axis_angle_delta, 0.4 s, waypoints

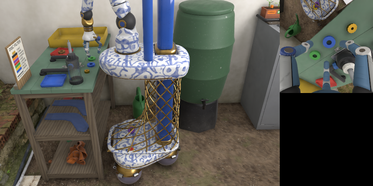R 308 -134 894, 1 1 -100, 94 34 1, 77, tips 0 -47 147, 41 23 147, -40 24 147. Base. Camera -33 1415 1528, 2 -85 -53, -100 0 -3

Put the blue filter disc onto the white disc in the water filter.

position: -0.1 -0.1 -7.8; rotation: -0.07 0.08 0.99 5.3; thumb: 0.0 0.0 0.0; index: 0.0 0.1 0.0; middle: 0.0 0.0 0.0
